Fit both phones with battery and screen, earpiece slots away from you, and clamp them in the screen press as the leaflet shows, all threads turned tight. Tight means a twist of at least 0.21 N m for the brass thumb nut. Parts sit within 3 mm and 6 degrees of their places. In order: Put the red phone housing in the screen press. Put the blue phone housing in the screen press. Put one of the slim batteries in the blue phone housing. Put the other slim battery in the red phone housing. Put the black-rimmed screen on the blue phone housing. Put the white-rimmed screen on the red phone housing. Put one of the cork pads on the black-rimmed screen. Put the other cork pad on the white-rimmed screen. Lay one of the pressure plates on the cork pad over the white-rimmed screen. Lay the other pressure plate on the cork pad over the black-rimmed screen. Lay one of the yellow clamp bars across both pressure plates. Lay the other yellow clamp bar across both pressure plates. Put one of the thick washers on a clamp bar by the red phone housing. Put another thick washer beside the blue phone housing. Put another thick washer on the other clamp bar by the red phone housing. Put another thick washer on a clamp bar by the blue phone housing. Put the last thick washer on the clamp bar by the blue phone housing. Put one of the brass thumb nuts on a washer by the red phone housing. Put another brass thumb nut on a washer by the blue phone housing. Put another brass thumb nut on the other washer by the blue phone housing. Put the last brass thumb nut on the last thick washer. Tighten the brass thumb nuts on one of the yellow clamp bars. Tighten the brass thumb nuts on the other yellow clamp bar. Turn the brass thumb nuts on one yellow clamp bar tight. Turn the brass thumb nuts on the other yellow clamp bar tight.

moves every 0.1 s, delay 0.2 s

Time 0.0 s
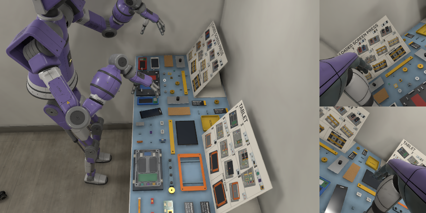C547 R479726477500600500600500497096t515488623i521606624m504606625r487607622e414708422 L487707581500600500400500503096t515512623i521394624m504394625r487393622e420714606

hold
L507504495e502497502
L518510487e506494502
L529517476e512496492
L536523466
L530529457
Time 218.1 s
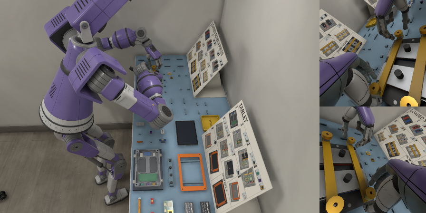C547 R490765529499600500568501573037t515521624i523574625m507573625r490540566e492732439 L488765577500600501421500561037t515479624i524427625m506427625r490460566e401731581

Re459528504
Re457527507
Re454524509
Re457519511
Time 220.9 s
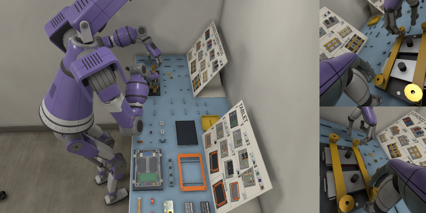C547 R485765528500600500568500573041t515521624i524573625m507582626r490540566e464749442 L487765583500600500421500561041t515480624i523420626m507427625r490460566e401730582

R511501486m500488498 L488501488i501511498
R512501487i498494499m500488498 L488501485i500511498
R513501492i497489499m500492498 L492501485i500509498m501508499
R511501505i497487498m499500500 L504500489i500501500m501510499
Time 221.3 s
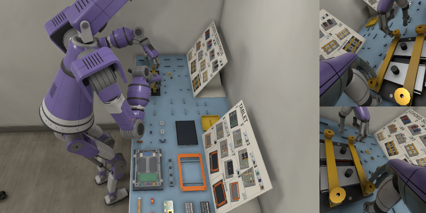C547 R490765524500600500568500573041t515521624i525582626m507571625r490540566e465748438 L484765578500600500421500561041t515480624i524428625m506420626r490460566e396732581

R506500518i498489498m500503501 L518500496i500497501m500508499
R491500523i499494499m500504501 L523500511m500502500
R478501519i501500500 L518501523m500498500
R477500505i501504501 L502500523
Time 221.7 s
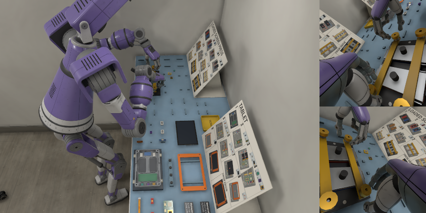C547 R491765529500600500568501573034t515521624i522568624m506572625r490540566e466748443 L488765576499600500421500561036t515480624i524428625m507429625r490460566e401732580

R486500490i501505501m500501500 L489499513
R498500484e501499483 L484500500
R505501485 L486500493
R510501486m499490498 L487501488i500508499
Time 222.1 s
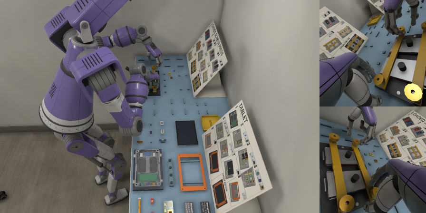C547 R485765528500600500568500573041t515521624i524573625m507581627r490540566e463749442 L487765583500600500421500561041t515480624i523420626m507427625r490460566e401730582

R511501486m499488498 L488500488i500511499
R513501487i498494499m499487497 L488501486i500511499
R513501491i498490499m499491498 L492501485i500509499m500508499
R511501505i498487499m500499500 L504501488i500501500m500510498
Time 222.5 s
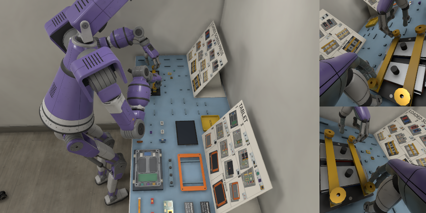C547 R490765524500600500568500573041t515521624i525582626m506571625r490540566e466748438 L484765578500600500421500561041t515480624i524428625m506420626r490460566e396731581

R506500518i498489499m500504501 L518500496i500497500m500509498
R491500524i499494499 L523500512m500502500
R478500520i500501500 L518500524m500498500
R478500504i501504501 L502500522m500497501
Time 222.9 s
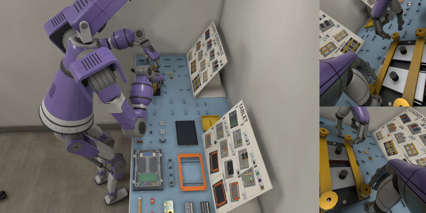C547 R491765529500600500568501573034t515521624i523569625m506572625r490540566e467748443 L489765577499600500421500561036t515480624i524428625m506430624r490460566e401731581

R486500490 L489499512
R498500484 L484500500
R505501485i500501500 L486500493
R509501486m499491499 L487501489i500508500
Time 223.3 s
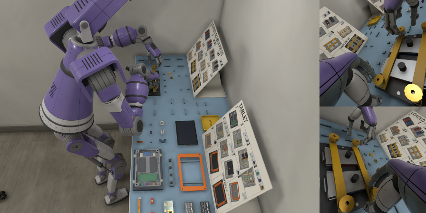C547 R485765528500600500568500573041t515521624i524572626m507581626r490540566e463749442 L487765582500600500421500561041t515480624i524420626m506427625r490460566e401730582

R510501486m499489498 L487501488i500510500
R513502487m500488498 L488501486i499511499
R514502491i498490499m500491498 L492501485i499509499m501508498
R511501504i498488499m500499500 L505501488i500501500m501510498
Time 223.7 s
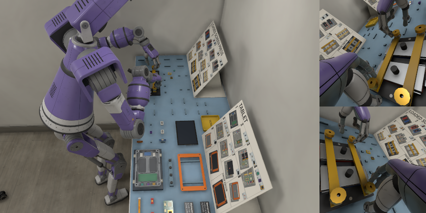C547 R489765524500600500568500573041t515521624i525582626m506572625r490540566e465748438 L484765578500600500421500561041t515480624i524428625m506419627r490460566e396731582

R505500517i498489499m500503501e507499517 L518500496i500497500m500509498
R491500524i499494499m500505501e500501523 L523500512i500496500m500503499
R479500520i500499500e492503519 L518500524m500499500
R478499505i501503500e489504505 L502499522m500497501
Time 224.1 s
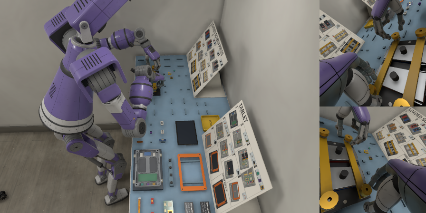C547 R491766529500600499568501573035t515521624i523569625m506572625r490540566e467748443 L488765577499600500421500561036t515480624i523428625m507430624r490460566e401731581

R486500490i501505501e493503490 L488500512
R498501483 L484500500
R505501485m500496499 L487500493
R510501486m499490499 L487501489i501508500
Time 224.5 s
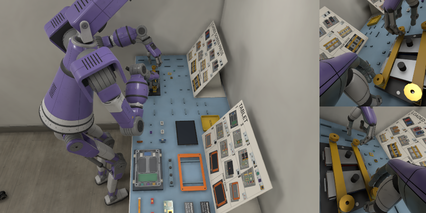C547 R485765528500600500568500573041t515521624i524573626m507582626r490540566e464749442 L487765583500600500421500561041t515480624i523420626m507427625r490460566e400730582

R511501486m499488498 L487501488i501510499
R513501487i498494499m500487498 L488501485i500511499
R513501492i497489499m500492498 L492501485i499509499m501508499
R511501505i498487498m500501500 L505501488i500502500m501510498
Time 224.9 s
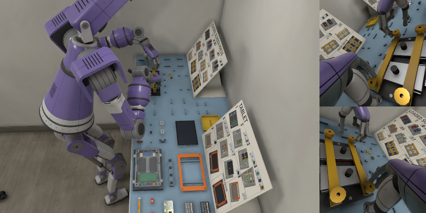C547 R490765524500600500568500573041t515521624i525582626m506571625r490540566e466748438 L484765578500600500421500561041t515480624i524428625m506419627r490460566e396731582

R505500518i499489498 L518500496i500497500m500509498
R491500524i500494499m500504501 L523500511m500503499
R478500520i500500501 L518500524m500499500
R478500505i501504501 L502500522m500497501
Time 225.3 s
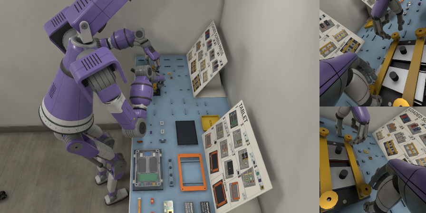C547 R491765529500600500568501573034t515521624i523568624m506572625r490540566e467748443 L488765577499600500421500561036t515480624i524428625m507430625r490460566e401731581

R486500490i501505501m500501500 L489500512
R498500484 L484500501
R505501485m500496499 L486500493i500503500
R510501486m499490498 L487501489i500508500
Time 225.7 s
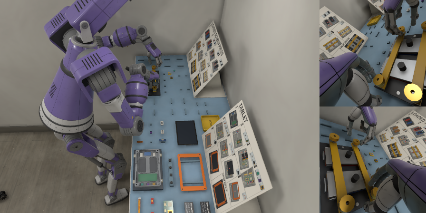C547 R485765528500600500568500573041t515521624i524573625m507581627r490540566e464749442 L487765583500600499421500561041t515480624i523420625m507427625r490460566e401730583

R511501486m499488498 L488501488i500511500
R513501487i498494499m499488497 L488501486i500511499
R513501491i497490499m499491498e509496491 L492501485i499509499m500508498
R511501504i497488498m500499500 L505500488i500501500m500510498
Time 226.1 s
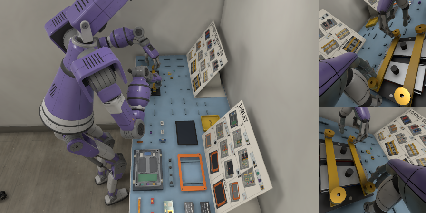C547 R490765524500600500568500573041t515521624i526582626m506571625r490540566e466748438 L484765578500600500421500561041t515480624i524428626m506419627r490460566e396731582

R507500517i498489498m500503501 L517500494i500497500m500509498
R499500519i499493499m501505501 L518500503m500504499
R492500511i500500501 L510501509m500499500
R492500503i501504501 L503500507i500499500m500497501
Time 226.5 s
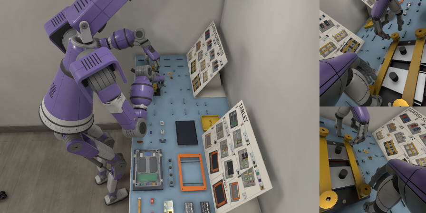C547 R492765528500600500568501573034t515521624i523569624m506572625r490540566e468747442 L488765575499600500421500561036t515480624i524428625m506430624r490460566e400731581

hold
R500500500i501503500
L500500501
hold
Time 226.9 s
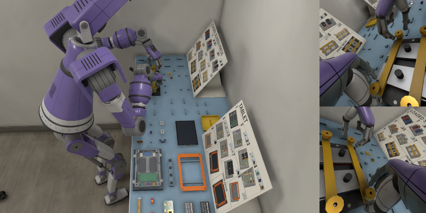C547 R490765529500600500568500573037t515521624i524572625m507573625r490540566e467748443 L489765577499600500421500562037t515480624i524427625m506427625r490460566e401731581

hold
R493500506
R486501510501501500500
R484501502
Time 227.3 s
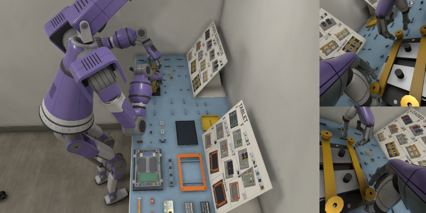C547 R489765530500600500568500573037t515521624i524573625m507573625r490540566e467748444 L488765577499600500421500561037t515480624i524427625m506427625r490460566e401731581

R489501489
R498500484
R505500486
R510501487m498491499
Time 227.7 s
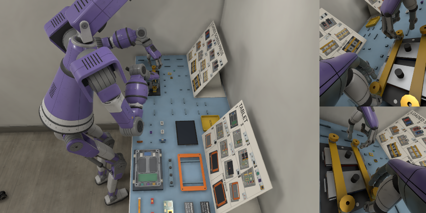C547 R485765528500600501569499573041t515521624i524573625m508581626r490540566e464749442 L488765578499600500421500561037t515480624i524427625m506427625r490460566e401731581

R511501487m498488498 L500500499
R513502487m498487498
R514502491i497491500m499490498
R512501504i497489499m500499500
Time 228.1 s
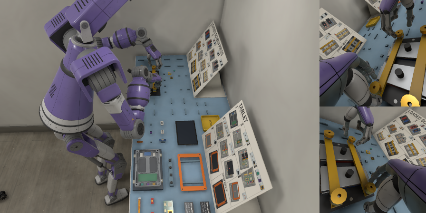C547 R489765524500600501569499573041t515521624i526581626m506572625r490540566e465748437 L488766578499600500421500561037t515480624i524427625m506427625r490460566e401731581

R506500517i498489499m501504501 L501500502
R491500524i500497500 L505500509
R478500520i501502500e494503520 L508501516501501499500
R478500505 L499500515
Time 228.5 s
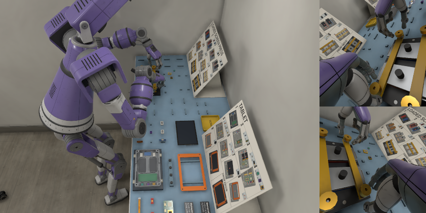C547 R491766529500600500569500572035t515521624i523569625m506572625r490540566e466748443 L489766579499600500421500561037t515480624i524427625m506427625r490460566e402730581

R486499490500500500500i500503500 L488500509
R497500484 L484499500
R505501485 L486500493
R510501486m499491498 L487501489500500501500i500508500e489505496
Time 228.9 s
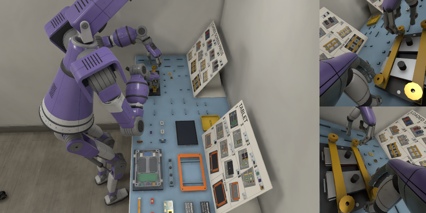C547 R485765528500600501569499573041t515521624i523573625m507581627r490540566e464749442 L487765583501600501421500562041t515480624i523420626m506427625r490460566e400730583

R511501486i500499500m499489498 L487501488i500511499
R512501488i499494499m499489497 L488501485i500513499
R513501491i498490499m499492498 L492501485i499510498m501508498
R510501505i498488499m499500500 L505501489i500502500m501510498
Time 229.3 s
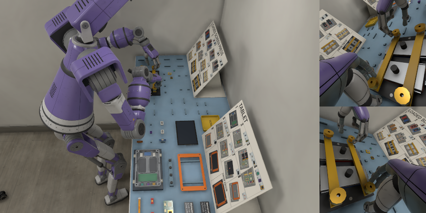C547 R490766524500600501569500572041t515521624i525581626m506572625r490540566e466748437 L484765578501600501421500562041t515480624i524428625m506419627r490460566e396732581

R506501518i499489499m500503501 L518501496i500497501m501510498
R491500524m501504501 L523500512i500496501m500504499
R479500520i500501500 L518500524i500497500m500499500
R478500505i500504501 L502499522m499497501
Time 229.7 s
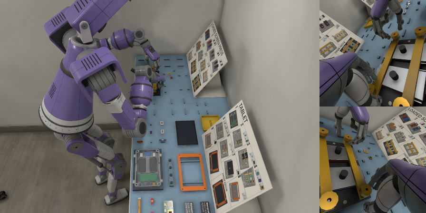C547 R491766529499600500569500572035t515521624i523569625m506572625r490540566e467748443 L488766577500600501422499562036t515480624i524428626m507430624r490460566e401731580

R486500490 L488500511
R497500484 L484500500
R505500485i500501500 L486501493m500499500
R510501486m498491499 L487501488i501509500
